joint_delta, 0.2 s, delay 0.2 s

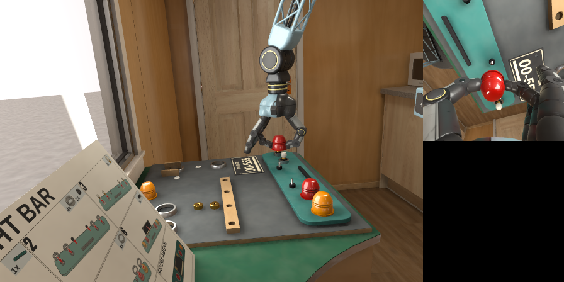R joints -2 31 -16 126 20 25 -20, 564 -101 94, 1 0 -100, 99 -17 1, 38, tips 0 -33 158, 30 97 176, 0 28 160, -30 102 174. Torso joints 592. Base. Camera 550 847 381, 24 -94 -26, -97 -22 -9

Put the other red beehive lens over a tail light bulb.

R565503519503480490388485t500508497i500500500m500488496r500506496 B500500500
